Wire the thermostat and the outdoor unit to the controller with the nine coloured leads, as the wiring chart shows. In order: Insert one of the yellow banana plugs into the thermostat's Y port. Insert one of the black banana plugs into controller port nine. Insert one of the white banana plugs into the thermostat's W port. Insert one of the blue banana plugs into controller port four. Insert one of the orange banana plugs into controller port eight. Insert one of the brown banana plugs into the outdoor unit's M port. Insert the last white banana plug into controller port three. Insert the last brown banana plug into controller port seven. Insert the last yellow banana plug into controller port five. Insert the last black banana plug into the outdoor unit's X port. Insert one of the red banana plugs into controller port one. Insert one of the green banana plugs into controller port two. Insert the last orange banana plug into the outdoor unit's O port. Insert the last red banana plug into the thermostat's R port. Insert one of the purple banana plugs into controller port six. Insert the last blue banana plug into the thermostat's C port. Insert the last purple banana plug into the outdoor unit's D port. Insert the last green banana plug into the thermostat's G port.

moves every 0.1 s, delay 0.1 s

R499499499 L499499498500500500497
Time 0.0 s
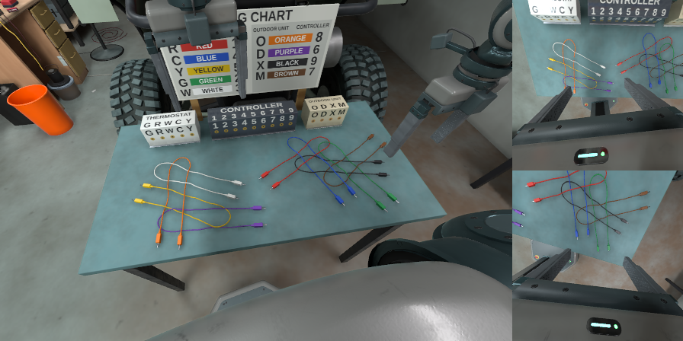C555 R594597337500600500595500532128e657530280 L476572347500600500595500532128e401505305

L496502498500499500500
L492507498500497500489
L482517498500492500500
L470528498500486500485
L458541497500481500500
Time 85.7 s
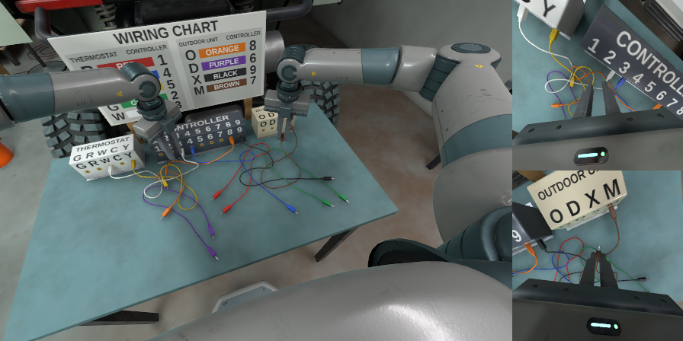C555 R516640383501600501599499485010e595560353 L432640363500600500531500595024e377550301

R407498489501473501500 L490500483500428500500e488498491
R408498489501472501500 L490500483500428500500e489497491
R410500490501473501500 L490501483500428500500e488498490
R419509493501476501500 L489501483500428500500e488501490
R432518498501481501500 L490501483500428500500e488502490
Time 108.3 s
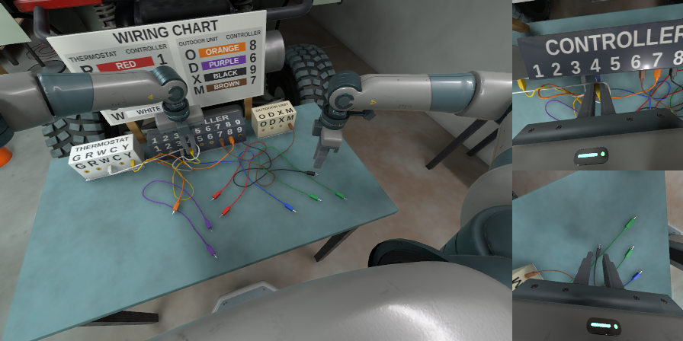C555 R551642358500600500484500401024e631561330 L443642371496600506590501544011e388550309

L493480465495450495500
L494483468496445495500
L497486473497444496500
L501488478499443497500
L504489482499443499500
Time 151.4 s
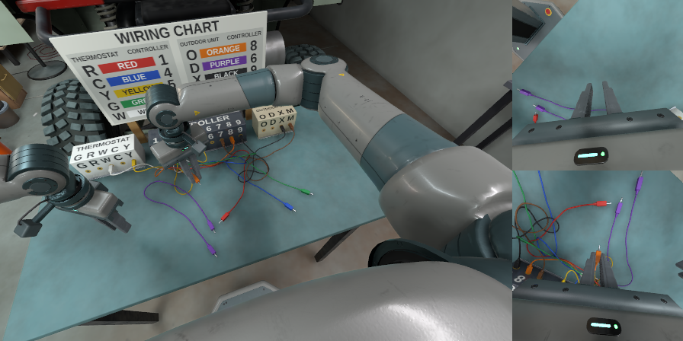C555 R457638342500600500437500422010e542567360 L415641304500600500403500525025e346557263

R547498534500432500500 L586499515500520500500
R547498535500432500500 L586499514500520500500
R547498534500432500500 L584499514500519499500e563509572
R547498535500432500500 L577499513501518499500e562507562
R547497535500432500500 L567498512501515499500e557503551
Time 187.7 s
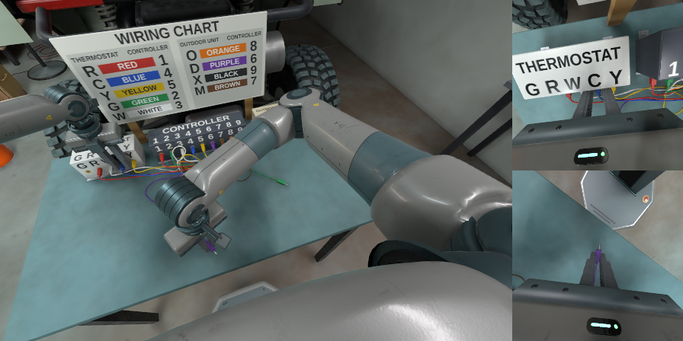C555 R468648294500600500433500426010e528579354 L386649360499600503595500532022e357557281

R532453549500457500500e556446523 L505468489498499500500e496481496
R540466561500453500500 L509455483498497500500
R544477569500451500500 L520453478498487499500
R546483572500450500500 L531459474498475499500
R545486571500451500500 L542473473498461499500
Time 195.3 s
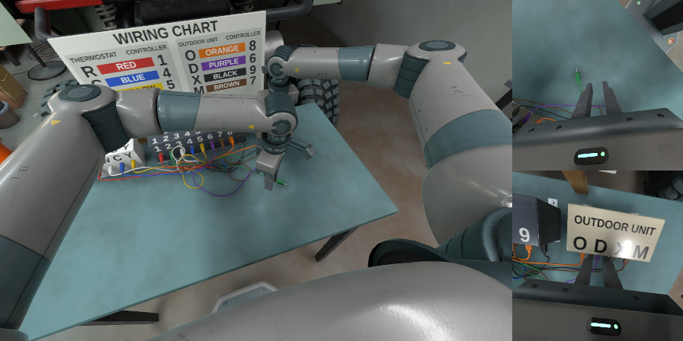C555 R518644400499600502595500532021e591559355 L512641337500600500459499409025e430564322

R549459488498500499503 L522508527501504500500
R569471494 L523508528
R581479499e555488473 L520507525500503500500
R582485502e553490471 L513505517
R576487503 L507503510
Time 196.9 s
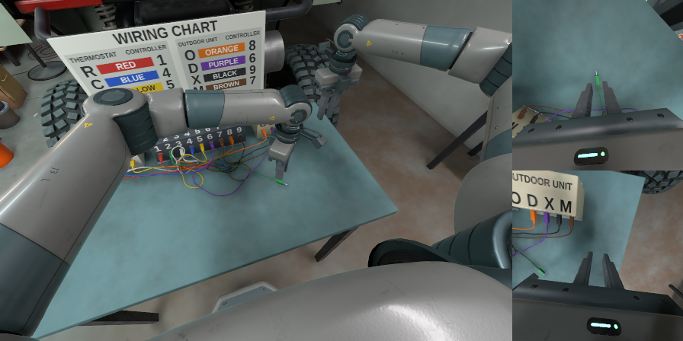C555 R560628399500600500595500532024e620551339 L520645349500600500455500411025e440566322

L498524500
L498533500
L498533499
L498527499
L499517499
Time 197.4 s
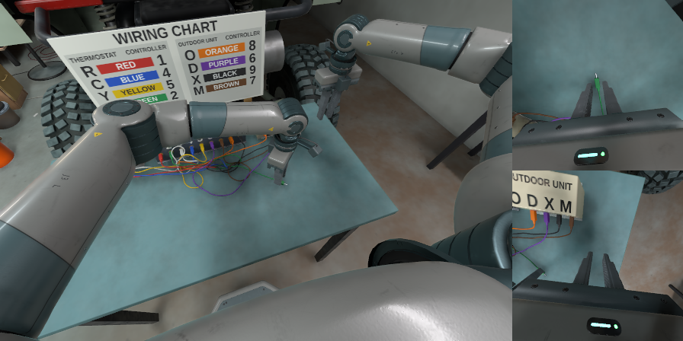C555 R560628399500600500595500532024e620551339 L520655349500600500455499411025e441572321

hold
hold
hold
hold
L499499499501500500475
hold
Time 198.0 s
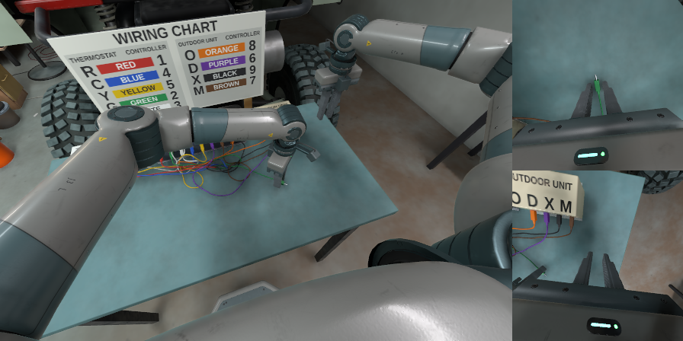C555 R560628399500600500595500532024e620551339 L520658349500600500455500411025e441574321

hold
hold
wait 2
L500492499
L499483498500501500500
L496466494500503500500
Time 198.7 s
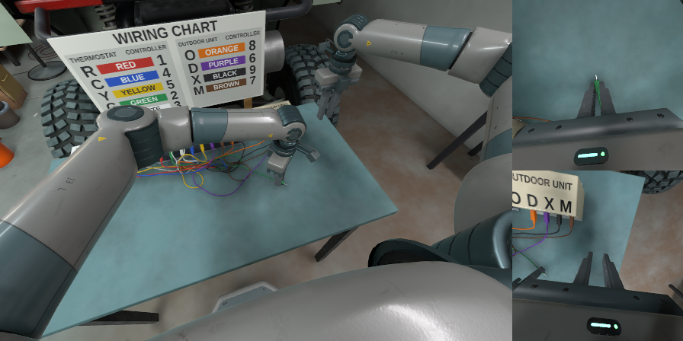C555 R560628399500600500595500532024e620551339 L520657349500600501455500411011e441573321

L491453486500507500500e485470505
L480448471499516500500
L469452454499526500500
L457460441499535500500
L449467435499541500500
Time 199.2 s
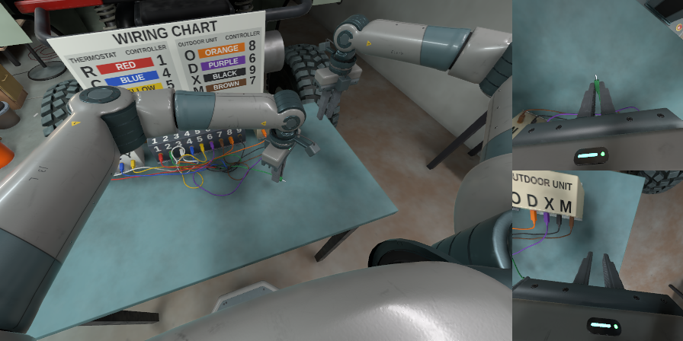C555 R560629399500600500595500532024e620551339 L514641341500600501440501420011e429561322

L441474436499544500500
L434480441499547501500
L427486451499548501500
L421492460499549501500e423486473
L416497470498549501500e420487467
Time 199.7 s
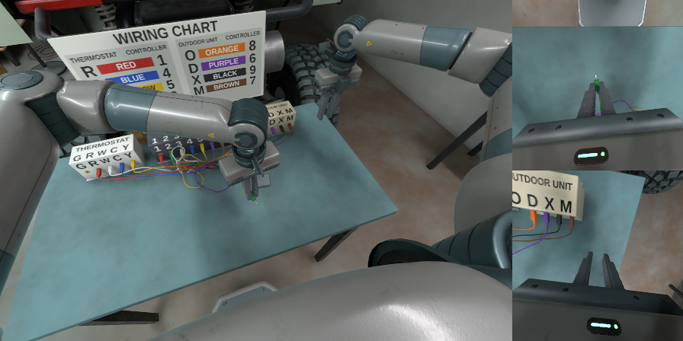C555 R560628399500600500595500532024e620551339 L491632320500600502406501466011e404555316

L413501478499549501500e418489459
R500499498 L411504486499549501500e418492452
L411506493499549501500e422492447
L412508500500549501500e425492442
L412510507500549501500
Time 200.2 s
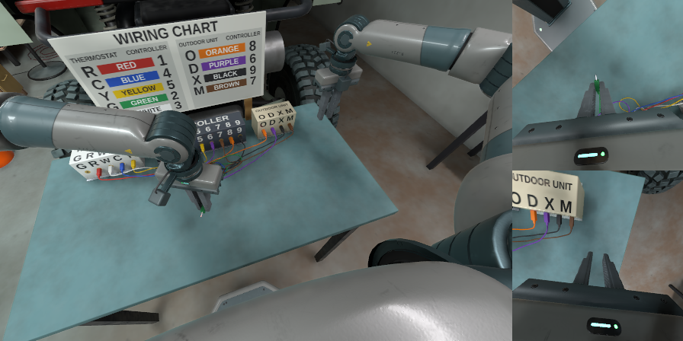C555 R561629399500600500595500532024e621551339 L459634314500600500404500529011e373551299

L413511514500549500500
L415513519500548500500
L420513521500545501500
L427512521500541501500e469498460
L442509517500533501500e479498471
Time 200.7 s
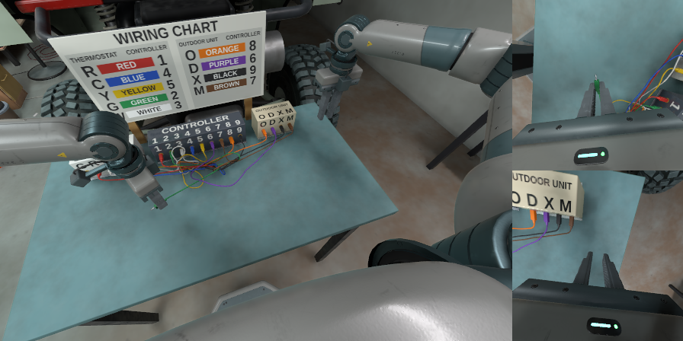C555 R561628399500600500595500532024e621551339 L428638320501600500439501579011e354550278

L456507513500524501500e487498481
L471504508500515501500e493499489
L482502504500509501500
L490501501500505501500
hold
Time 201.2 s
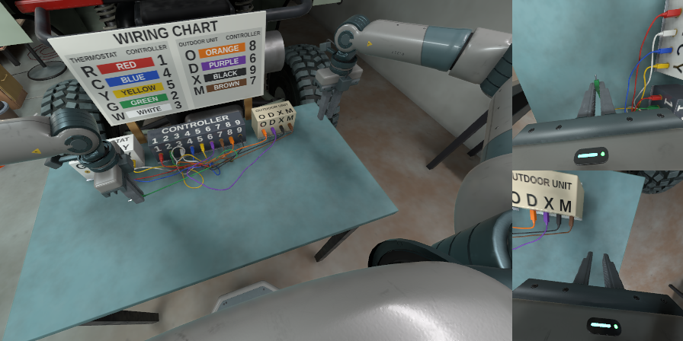C555 R561629399500600500595500532024e621551339 L414641325501600500463500593011e350549272

hold
hold
hold
hold
hold
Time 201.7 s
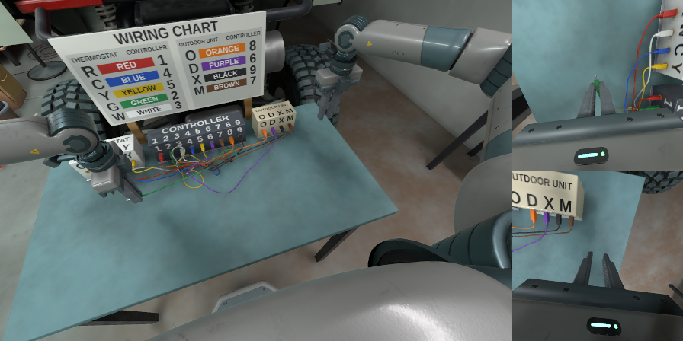C555 R561629399500600500595500532024e621551339 L413641325501600500464500593011e350549271

hold
hold
hold
hold
hold
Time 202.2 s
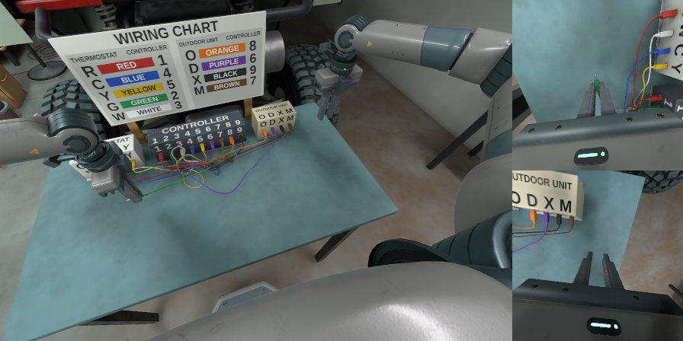C555 R561629399500600500595500532024e621551339 L413641325501600500464500593011e350549271

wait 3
L499499498
L497499497500499501500
L495499496500498501500
L493499495
L492500494500497500500
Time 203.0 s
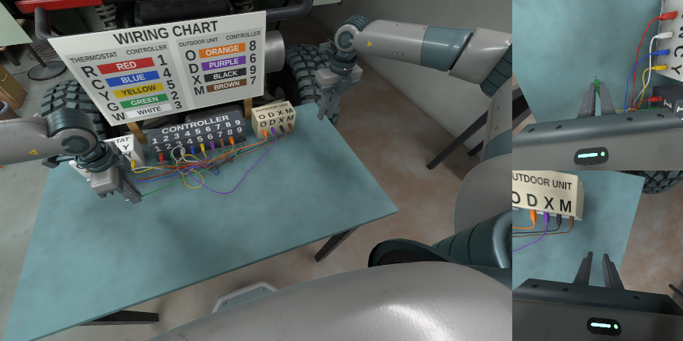C555 R561629399500600500595500532024e621551339 L412641324500600501463500593011e349549270

L492500494
L492500494499497501500
L491500494499497501500
L491500493
L491500493499497501500
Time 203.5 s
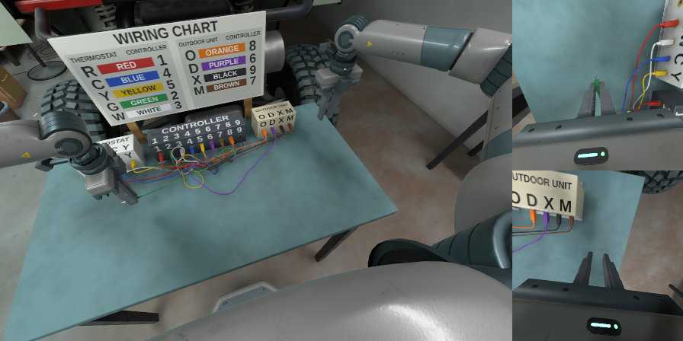C555 R561629399500600500595500532024e621551339 L409641323501600501460500592011e348550268

L491500493
L491500493500497501500
L491500493
L491500493500497501500
L491500494
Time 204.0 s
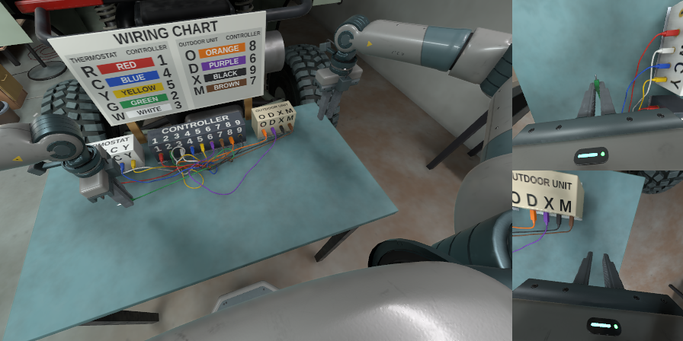C555 R561629399500600500595500532024e621551339 L407641321501600501458500591011e346550265

L491500494499497501500
L492500494
L492499495
L492499495500497501500
L492499495
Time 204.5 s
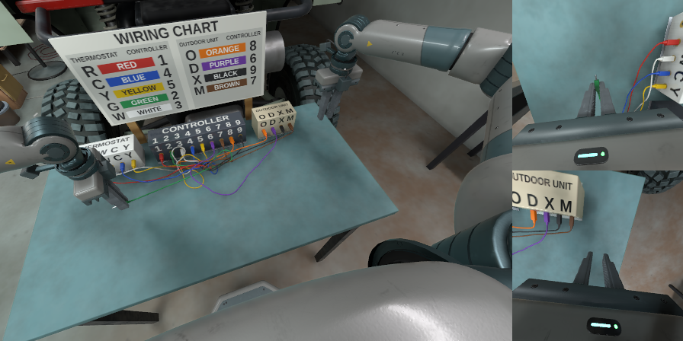C555 R561629399500600500595500532024e621551339 L404641319500600500455500589011e345550262

L493500495500497500500
hold
hold
hold
L499499499
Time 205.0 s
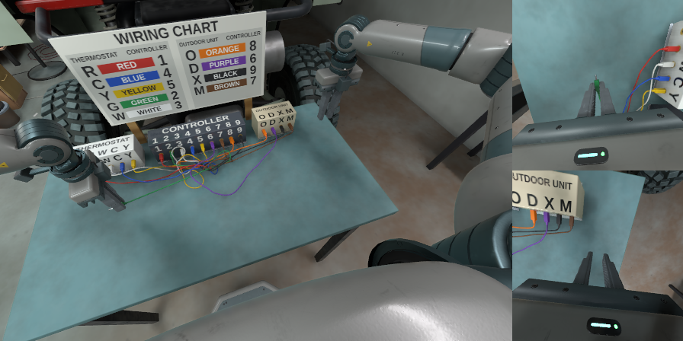C555 R561629399500600500595500532024e621551339 L402641318501600500453500588011e344550260

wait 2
L499499499500500501500
L497499499
L494499500500501501500
L492499500
L492500500
L492500500500501501500
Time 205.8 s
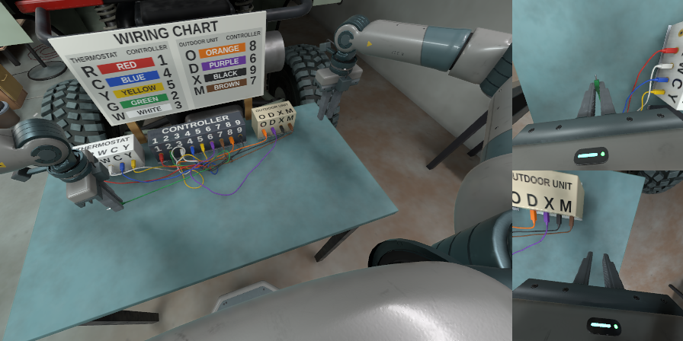C555 R561629399500600500595500532024e621551339 L400641319500600500454500589011e343550259

L492500500
L492499500500502501500
L491499500
L491499500500502500500
L491500500
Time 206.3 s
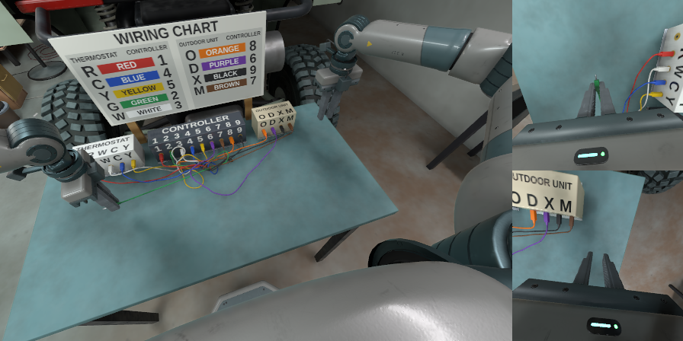C555 R561629399500600500595500532024e621551339 L397642319500600500456500590011e343550257

L492500500e499497500
L492500500500501501500
L492499500
L491499500500502501500
L491499500
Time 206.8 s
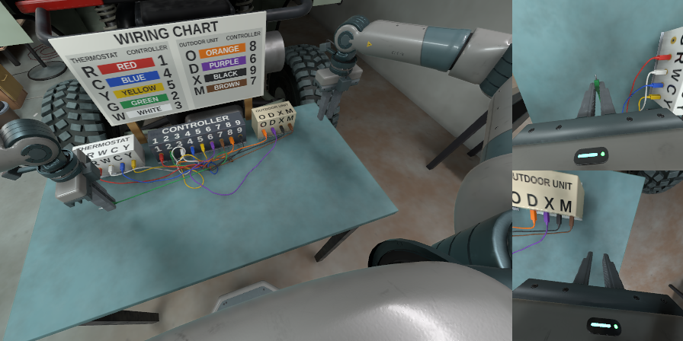C555 R561629399500600500595500532024e621551339 L394642319500600501458500591011e342549256

L491500500499502500500
L492500500
L492500500
L492500500500501501500
L491500500500501501500
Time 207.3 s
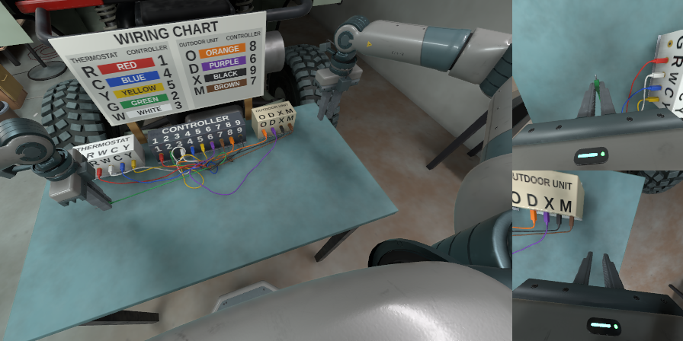C555 R561629399500600500595500532024e621551339 L391642320501600500460500591011e342549254

L491500499500502501500
L491500499
L491500499
L491499500500501500500
L491499500500501500500
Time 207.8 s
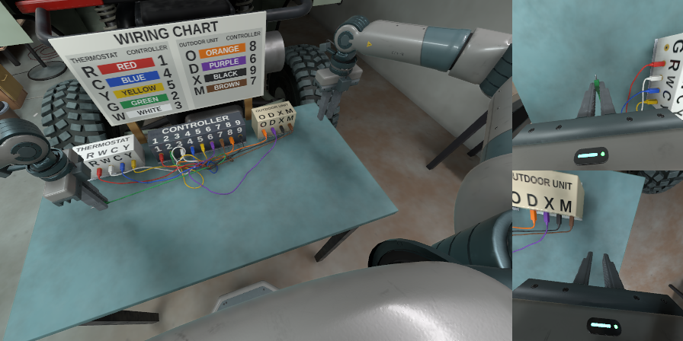C555 R561629399500600500595500532024e621551339 L388642320500600500462500592011e341550253

L492499500500502501500
L492500500
L492500500
L492500501500501501500
L492500500500501500500
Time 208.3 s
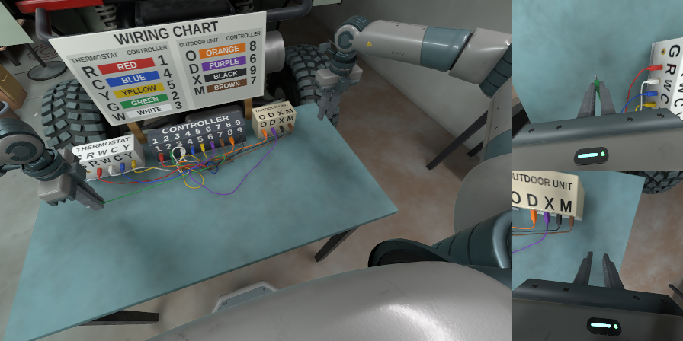C555 R561629399500600500595500532024e621551339 L385642320500600500464500593011e340550251

L492500500500502500500
L491499500
L491499500
L491499501500501501500
L491500500500501501500
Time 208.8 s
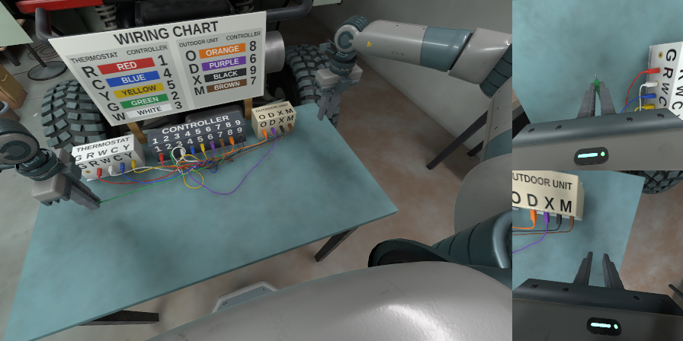C555 R561629399500600500595500532024e621551339 L382642320501600500465500594011e340550250

L491500500
L491500500500502501500
L492500500
L492499500
L492499501500501500500
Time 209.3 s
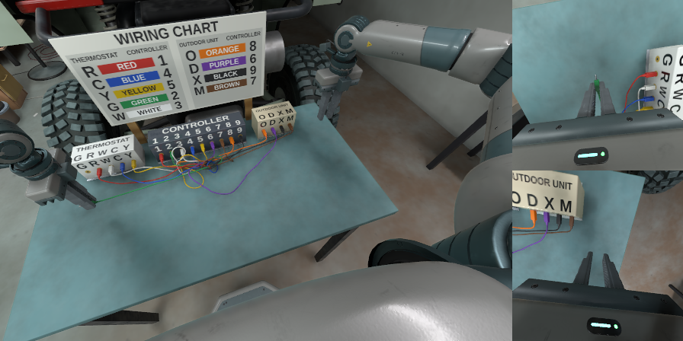C555 R561629399500600500595500532024e621551339 L379643321500600501468500595011e340550249

L492499501500501500500
L491500501
L491500500499502501500
L491500500
L491500500
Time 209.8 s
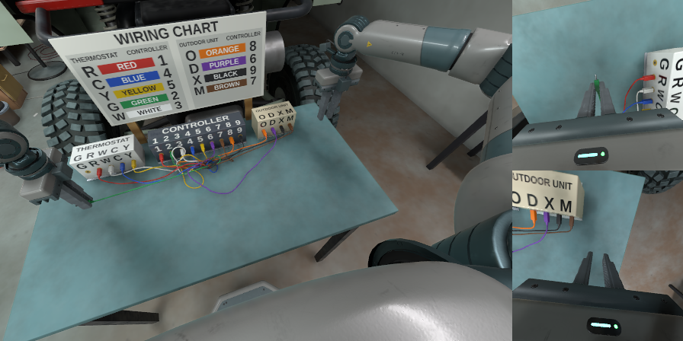C555 R561629399500600500595500532024e621551339 L376643321501600500470500595011e339550248

L491500500500501501500
L491499500
L491499500500502500500
L491499500
L491500500
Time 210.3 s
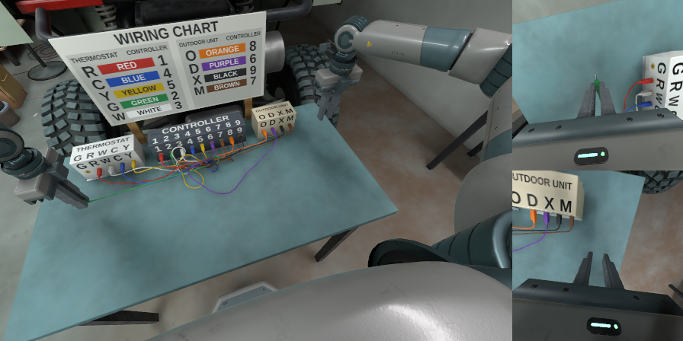C555 R561629399500600500595500532024e621551339 L373643321501600500472500596011e339550246

L491500500500501501500
L491500500500501501500
L492499501500502501500
L491499501
L491500501
